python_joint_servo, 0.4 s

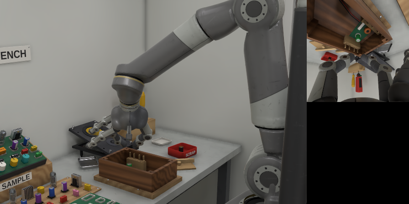R joints -21 2 -5 123 -54 52 -13, 551 9 917, 39 -37 -84, 74 67 4, 17, tips 0 -21 175, 30 126 155, 0 19 177, -30 126 155. Torso joints 573. Base. Camera -342 869 1341, 66 -72 -23, -74 -68 1
arm.servo_j([-0.362, 0.042, -0.082, 2.142, -0.951, 0.914, -0.219])
arm.gripper.move(0.017)
arm.move_thumb(0.000, -0.021, 0.175)
arm.move_index(0.030, 0.126, 0.155)
arm.move_middle(0.000, 0.019, 0.177)
arm.move_ring(-0.030, 0.126, 0.155)
torso.move(0.573)
base.move(0.000, 0.000, 0.000)

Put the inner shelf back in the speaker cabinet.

arm.servo_j([-0.335, 0.112, -0.108, 1.954, -0.884, 1.255, -0.164])
arm.gripper.move(0.021)
arm.move_thumb(0.000, -0.023, 0.176)
arm.move_index(0.030, 0.125, 0.156)
arm.move_middle(0.000, 0.021, 0.178)
arm.move_ring(-0.030, 0.125, 0.157)
